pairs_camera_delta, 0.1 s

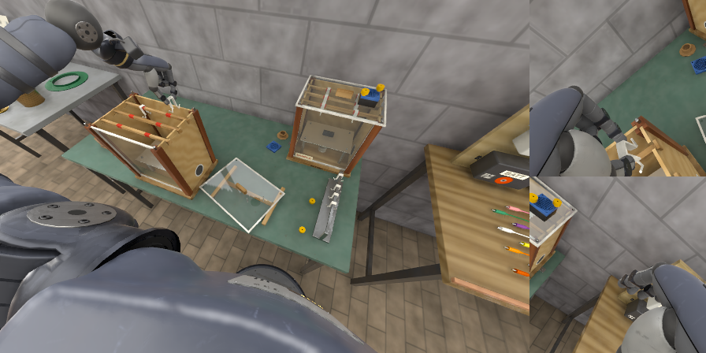R 491 -103 242, 0 55 83, 36 -78 52, 96, tips 15 -12 123, 21 106 124, 4 106 125, -13 107 122, -28 104 102. L -285 -241 534, 1 56 83, -44 75 -50, 7, tips 15 -29 124, 16 -57 126, 7 -45 63, -11 -43 56, -22 -42 51. Base. Head 21 56. Camera 1418, 0 -55 -83

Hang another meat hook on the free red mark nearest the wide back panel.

R: position x=+0 y=+0 z=+0 thumb thumb_x=+0 thumb_y=+0 thumb_z=+0 | L: position x=-38 y=-13 z=+27 rotation rx=+0.0 ry=-2.1 rz=-2.2 grip=-7 thumb thumb_x=+1 thumb_y=-10 thumb_z=-2 index index_x=+2 index_y=+12 index_z=-4 middle middle_x=+0 middle_y=+0 middle_z=+0 ring ring_x=+0 ring_y=+0 ring_z=+0 little little_x=+1 little_y=+1 little_z=+1 | head pan=-0.1 tilt=+0.0
